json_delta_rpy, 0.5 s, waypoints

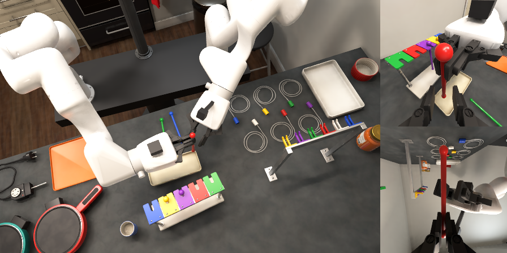R 524 97 233, -17 98 -9, -99 -17 0, 6. L 501 135 185, 62 -64 -46, -71 -70 3, 32. Camera 822 96 1015, -40 3 -92, 24 97 -8

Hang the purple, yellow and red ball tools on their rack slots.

{"right": {"position": {"x": -0.6, "y": 0.5, "z": 0.3}, "rotation": {"roll": 0.0, "pitch": 0.0, "yaw": 0.1}, "grip": 0.00}, "left": {"position": {"x": 14.7, "y": -16.2, "z": -0.8}, "rotation": {"roll": -0.4, "pitch": -0.4, "yaw": 0.4}}}
